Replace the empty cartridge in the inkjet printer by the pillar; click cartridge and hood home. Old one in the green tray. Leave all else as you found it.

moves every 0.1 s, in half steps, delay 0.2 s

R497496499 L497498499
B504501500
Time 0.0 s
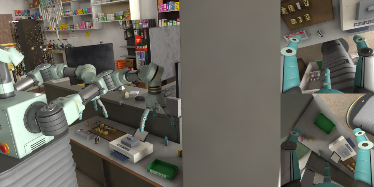C517 R510613497500600500411500546142t500418647i571541647m429541647e453567535 L425621562500600500589500454142t500582647i571459647m429459647e358561583

B514502500
B526504500
B533505500
B530504500
B520503500
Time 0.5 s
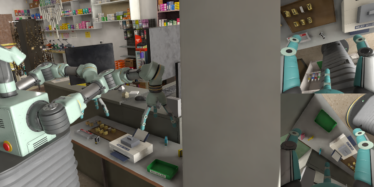C517 R512612502500600500411500546142t500418647i571541647m429541647e455567540 L427621568500600500589500454142t500582647i571459647m429459647e359561588

hold
hold
hold
hold
hold
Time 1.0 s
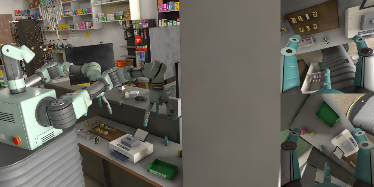C517 R514612509500600500411500546142t500418647i571541647m429541647e458567548 L429621574500600500589500454142t500582647i571459647m429459647e362561596

hold
hold
hold
hold
hold
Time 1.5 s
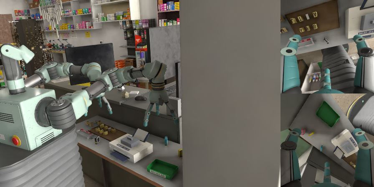C517 R514613510500600500411500546142t500418647i571541647m429541647e457567548 L430621575500600499589500454142t500582647i571459647m429459647e362561596

hold
hold
hold
R498496496
R499494492497500499500
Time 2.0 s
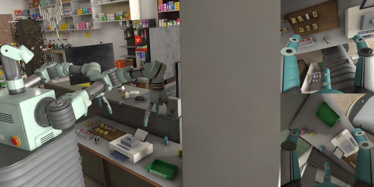C517 R514613510500600500411500546142t500418647i571541647m429541647e457567548 L429621575500600500589500454142t500582647i571459647m429459647e362561596

R503490486495502498500
R506488482491502495500
R510486476489504494500e512524497
R512484471486504493500e514528496
R514480466484504492500e517534495
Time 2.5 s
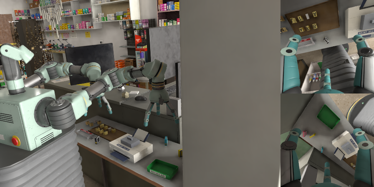C517 R515612508501600497412502547142t500418647i571541647m429541647e458568548 L429621575500600500589500454142t500582647i571459647m429459647e362561596

R515476463481506491500e516534496
R515470459478506490500e516540496
R516466456476506488500e520540492
R518462454472506486500e518548492
R518456454468506485500e521546489
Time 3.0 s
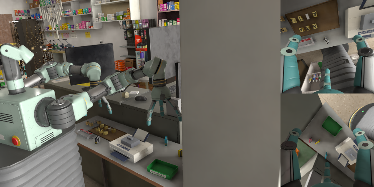C517 R519607500507598484414514549142t500418647i571541647m429541647e461573547 L429621575500600500589500454142t500582647i571459647m429459647e362561596

R518450454465508484500e521552489
R516446456463508483500e521554487
R514440460460508482500e522558484
R511436463456506482500e524566479
R507430471452506483500e523566477
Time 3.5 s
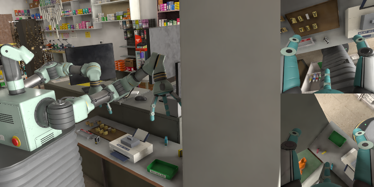C517 R523598490516591461419535547142t500418647i571541647m429541647e465582545 L429621575500600500589500454142t500582647i571459647m429459647e362561596

R506426478449506482500e523570473
R502426488448504480500e521572472
R497424499443504478500e521576467
R494424511441502479500e520576464
R489428526439502478500e518578460
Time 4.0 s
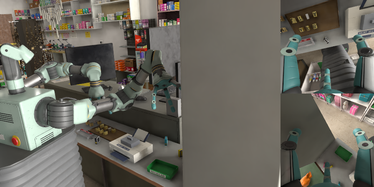C517 R525583484524569431427559534142t500418647i571541647m429541647e470596540 L429621575500600500589500454142t500582647i571459647m429459647e362561596

R486432540436500477500e516578456
R482440555432500478500e515580453
R477450570430498477500e513580449
R473464585428498478500e511578443
R468478594425496477500e511578437
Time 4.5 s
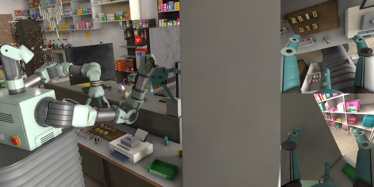C517 R524568491531527409438579502142t500418647i571541647m429541647e473611532 L429621575500600500589500454142t500582647i571459647m429459647e362561596

R464494600424496473500e511576428
R457506589421498461500e522574408
R453508563422502444500e538562382
R451502529427502429500e554542360
R452498505431500418500e562518348
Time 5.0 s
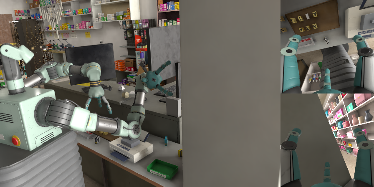C517 R517564510532469411455578457142t500418647i571541647m429541647e476628518 L429621575500600500589500454142t500582647i571459647m429459647e362561596

R452498494434494415500e563498344
R450506495431486418500e556482344
R448516500428478422500e551466347
R442526502425472423500e544450352
R428534498422462416500e538434358
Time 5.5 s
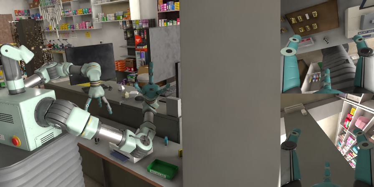C517 R507564513501419441499559419142t500418647i571541647m429541647e488632486 L429621575500600500589500454142t500582647i571459647m429459647e362561596

R402536489419446406500e532422370
R374538479417430396500e527414389
R354542472420418392500e521416415
R349548470424416391500e516426446
R352556473429418393500
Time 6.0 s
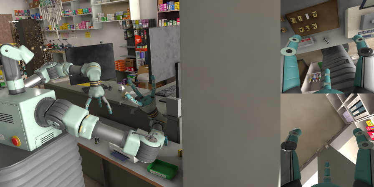C517 R487571513455412484549491413142t500418647i571541647m429541647e496619456 L429621575500600500589500454142t500582647i571459647m429459647e362561596

R363562477435424395500
R376568483440432397500 L497498499
R391574487444442398500e515472535
R407580491446452397500e515472541
R425584492450464395500e515466541
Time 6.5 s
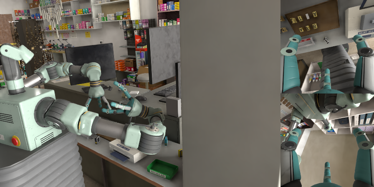C517 R457585508412456480548418469142t500418647i571541647m429541647e499606449 L429621575500600500589500454142t500582647i571459647m429459647e362561596

R446586494452476396500e513470536
R464586498457486397500e511468532
R484584502461496397500e510466530
R499578507467504399500e510464528
R512572512473512403500e508466525
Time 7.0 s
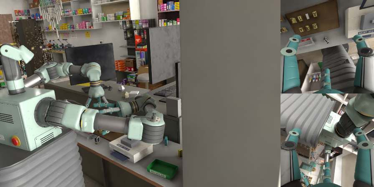C517 R444605506408515465481402508142t500418647i571541647m429541647e502599456 L429621575500600500589500454142t500582647i571459647m429459647e362561596

R523566519477520410500e507466521
R531556522484526414500e505468517
R539548525490528418500e505464517
R543538530494530422500e505464517
R546530533499532429500e503468518
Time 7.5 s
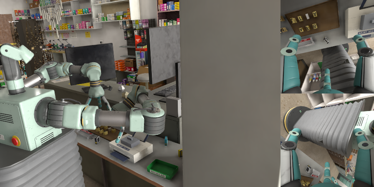C517 R449622510431564466428438530142t500418647i571541647m429541647e504592461 L429621575500600500589500454142t500582647i571459647m429459647e362561596

R549520534504534436500e502470514
R548512532508534440500e501472508
R548506532510532446500e501474508
R545500531512532452500e500476506
R541496531513530458500e500476506 Le502502499
